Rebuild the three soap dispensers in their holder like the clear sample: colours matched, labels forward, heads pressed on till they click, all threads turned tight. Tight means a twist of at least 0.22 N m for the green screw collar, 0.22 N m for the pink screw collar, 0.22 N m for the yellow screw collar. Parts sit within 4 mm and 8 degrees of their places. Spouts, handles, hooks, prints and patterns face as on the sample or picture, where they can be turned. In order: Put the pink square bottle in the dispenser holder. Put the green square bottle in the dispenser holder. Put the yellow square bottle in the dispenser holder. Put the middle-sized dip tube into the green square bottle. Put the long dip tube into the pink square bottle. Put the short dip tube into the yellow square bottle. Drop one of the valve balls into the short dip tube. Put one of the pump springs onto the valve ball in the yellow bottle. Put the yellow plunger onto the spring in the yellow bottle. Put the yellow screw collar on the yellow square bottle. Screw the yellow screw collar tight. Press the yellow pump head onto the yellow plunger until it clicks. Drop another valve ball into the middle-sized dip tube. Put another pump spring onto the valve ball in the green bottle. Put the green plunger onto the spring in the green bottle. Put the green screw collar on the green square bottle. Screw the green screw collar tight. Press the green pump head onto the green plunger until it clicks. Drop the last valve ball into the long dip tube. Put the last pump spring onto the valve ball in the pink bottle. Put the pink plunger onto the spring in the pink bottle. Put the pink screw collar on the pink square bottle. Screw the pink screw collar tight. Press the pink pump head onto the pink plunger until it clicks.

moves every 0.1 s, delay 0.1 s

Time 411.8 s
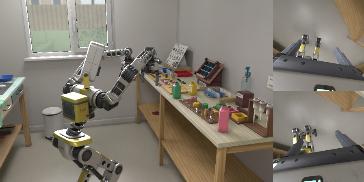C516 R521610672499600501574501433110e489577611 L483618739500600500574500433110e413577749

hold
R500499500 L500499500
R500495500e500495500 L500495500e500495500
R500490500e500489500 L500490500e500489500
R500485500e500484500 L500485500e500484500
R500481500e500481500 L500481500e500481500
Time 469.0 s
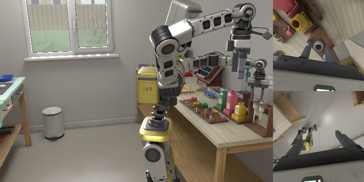C516 R590551480500600501481501402110e522519476 L682624624500600500579500438043e623568665

hold
hold
hold
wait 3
L500491500
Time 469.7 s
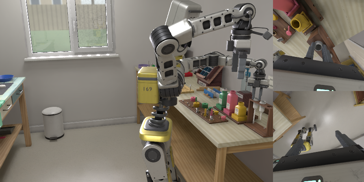C516 R590551480500600501481501402110e522519476 L682624624500600500579500438025e623568665

L500480500
L500465499
L500455499e499479495
L500450500e498474493
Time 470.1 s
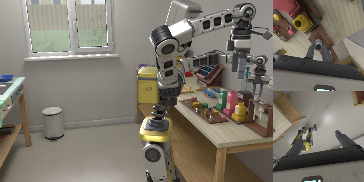C516 R590551481500600501481501402110e522519476 L682615624500600500579500438025e623565664

L500450500e498476491
L500450500
L499451501
L497458506
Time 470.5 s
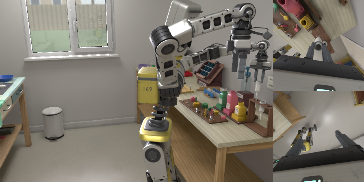C516 R590551480500600501481501402110e522519476 L682594624500600500579500438025e622554661

L495468514
L491479528
L486488541e483492530
L483495547e479496537
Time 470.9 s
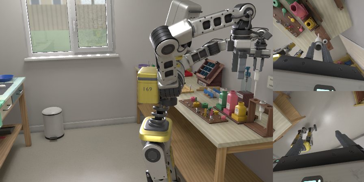C516 R590551480500600501481501402110e522519476 L680579630500600500579500438025e620548662

L482499548e479501536
L482503548
L483505547
L483506547
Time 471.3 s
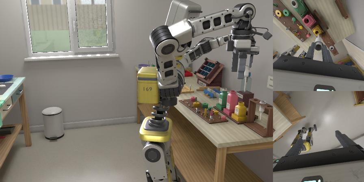C516 R590551480500600501481501402110e522519476 L672578651500600500579500438025e610549678

L484505545
L487505535
L491504523
L496502511
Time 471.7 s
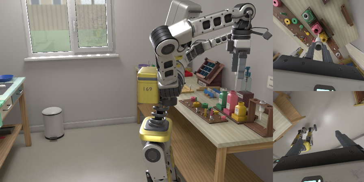C516 R590551481500600501481501402110e522519476 L665581669500600500579500438025e602553688

L499500504
hold
hold
hold
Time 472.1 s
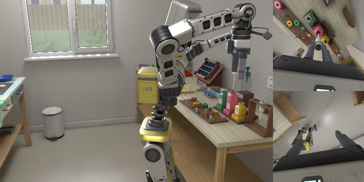C516 R590551480500600501481501402110e522519476 L664581672500600500579500438025e600554690

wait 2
L500511499
L500524500
L500537501
L500545500
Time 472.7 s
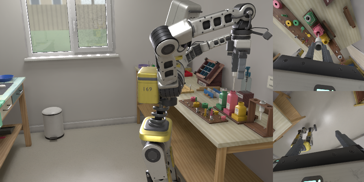C516 R590551480500600501481501402110e522519476 L664586672500600500579500438025e600556691

L500548500
L500546500
L500538500
L500529500e496504503
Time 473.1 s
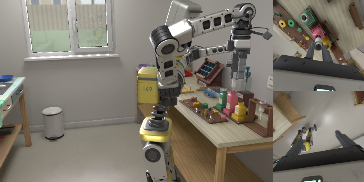C516 R590551480500600501481501402110e522519476 L664606672500600500579500438025e597563695

L500525500
L500524500
L500523500
L500519500
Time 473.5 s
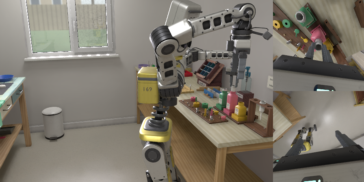C516 R590551480500600501481501402110e522519476 L664618672500600500579500438025e596566695

L500511500
hold
hold
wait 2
L500500500500500500518
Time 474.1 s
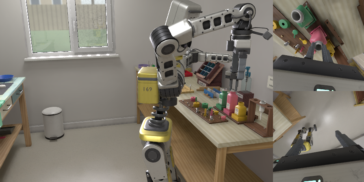C516 R590551480500600501481501402110e522519476 L664623672500600500579500438025e596567696

hold
hold
hold
L500495499
L500488498
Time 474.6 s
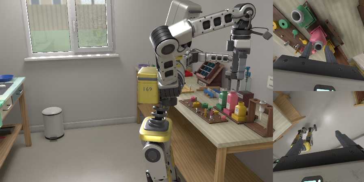C516 R590551480500600501481501402110e522519476 L664623672500600500579500438043e596567696

L503482490
L508481477
L512485464
L515490456
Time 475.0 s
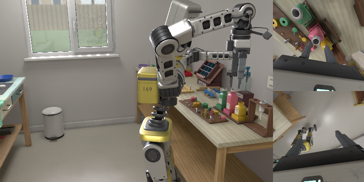C516 R590551481500600501481501402110e522519476 L666617667500600500579500438043e599565693

L515495454
L516498453
L516501453e525492470
L516502452
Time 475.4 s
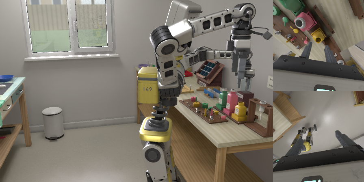C516 R590551481500600501481501402110e522519476 L672614648500600500579500438043e610562683

L515502453
L515503453
L515503453
L515504454
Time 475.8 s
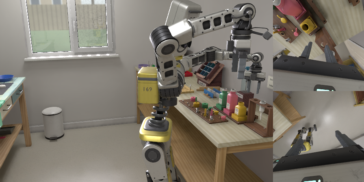C516 R590551481500600501481501402110e522519476 L679615627500600500579500438043e620560668

L513504460
L510504471
L506502483
hold
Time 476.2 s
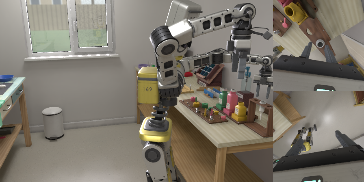C516 R590551480500600501481501402110e522519476 L685616610500600500579500438043e626562652

L501500499
hold
L500500500
hold
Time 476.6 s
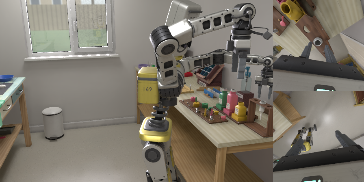C516 R590551480500600501481501402110e522519476 L685617608500600500579500438043e627562650

hold
hold
L499509501
L499517502
L499518502
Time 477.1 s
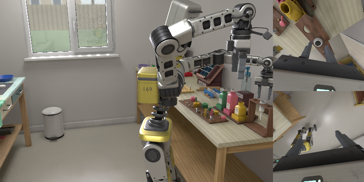C516 R590551480500600501481501402110e522519476 L685619608500600500579500438043e627562651

L500513501
L500507500
L500502500
hold
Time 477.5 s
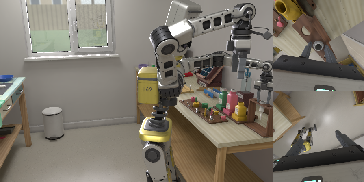C516 R590551480500600501481501402110e522519476 L685624609500600500579500438043e627565652

hold
L500500500500500500479
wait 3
L500500500500500500496
hold
hold
L500490500
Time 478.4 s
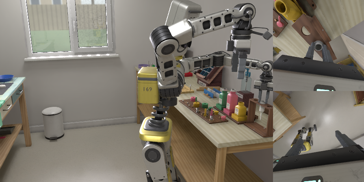C516 R590551480500600501481501402110e522519476 L685624609500600500579500438026e627565652

L500478500
L500463500
L500453500
L500448500
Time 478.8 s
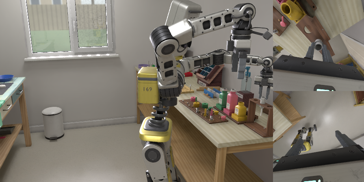C516 R590551481500600501481501402110e522519476 L685615609500600500579500438026e627561651

L499451502
L495461511
L490473524
L485487538e486492537
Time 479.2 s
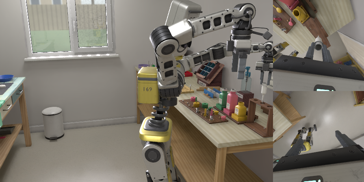C516 R590551480500600501481501402110e522519476 L684594611500600500579500438026e625553650

L481499546e482497546
L480509549
L481515547
L482521544
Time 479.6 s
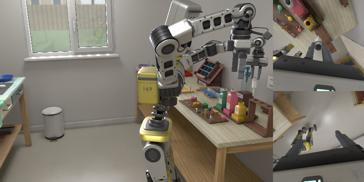C516 R590551481500600501481501402110e522519476 L677593629500600500579500438026e617552668

L484526539
L489526526
L494522513
L498513505
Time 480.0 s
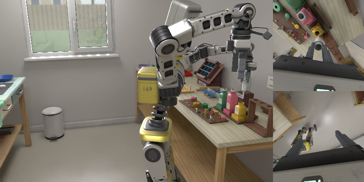C516 R590551481500600501481501402110e522519476 L670603645500600500579500438026e609558683

hold
hold
hold
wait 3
L500510500
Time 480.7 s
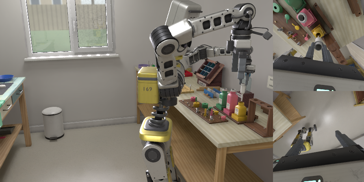C516 R590551480500600501481501402110e522519476 L670606647500600500579500438026e608559684

L500522500
L500534501
L500538501
L500535500
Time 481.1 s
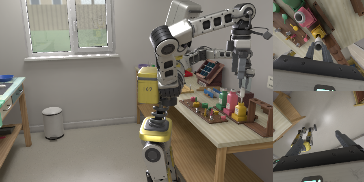C516 R590551480500600501481501402110e522519476 L670615647500600500579500438026e608562685

L500528499
L500525500e502505499
L500524500
L500521500
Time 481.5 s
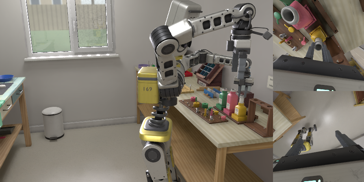C516 R590551480500600501481501402110e522519476 L670628647500600500579500438026e609566685

L500518500
L500511500
hold
hold
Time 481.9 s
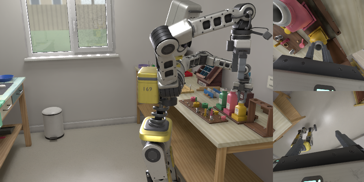C516 R590551481500600501481501402110e522519476 L670636647500600500579500438026e609569685

L500500500500500500511
hold
hold
hold
L500498500
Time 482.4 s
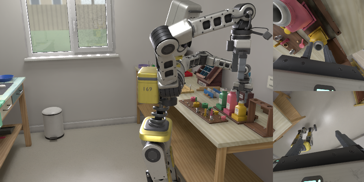C516 R590551480500600501481501402110e522519476 L670636647500600500579500438037e609569685

L499492501
L497486503
L487487512500501500500
L476492522
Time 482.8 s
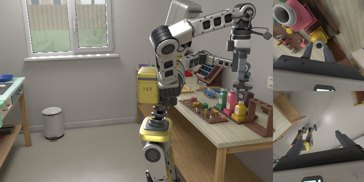C516 R590551480500600501481501402110e522519476 L668632648500600500579500438037e609568686

L468498530500501500500
L465503533500501500500
L463507534500502501500
L463509534
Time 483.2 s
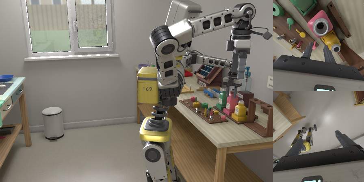C516 R590551481500600501481501402110e522519476 L655632661501600500577500437037e595569697

L463511534500501500500
L464512534500502500500
L464512534
L464513534500501501500
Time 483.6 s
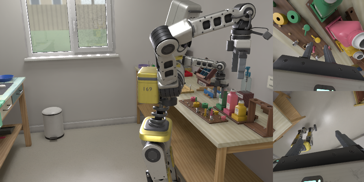C516 R590551481500600501481501402110e522519476 L639636675500600500576500435037e576574705

L464513534500501500500e454512505
L464514533500502500500e456512502
L465515532e458511499
L465516533500501501500
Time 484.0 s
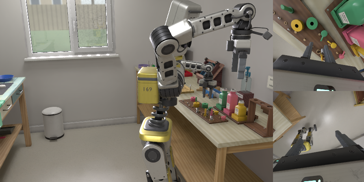C516 R590551481500600501481501402110e522519476 L623642690500600500574499433037e556579708

L465517533500502500500
L465517533
L466518532501501500500e468504492
L469519530501501501500e473505492
